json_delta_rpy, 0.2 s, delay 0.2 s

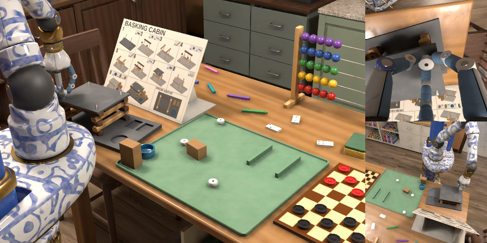R 421 207 138, 3 -1 -100, 83 56 2, 21, tips 0 -17 146, 16 9 146, -17 9 146. Base. Camera -786 -801 840, 79 37 -48, 41 -91 -4

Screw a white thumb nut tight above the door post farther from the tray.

{"arm": {"position": {"x": -0.1, "y": -0.7, "z": -1.4}, "grip": 0.04}}
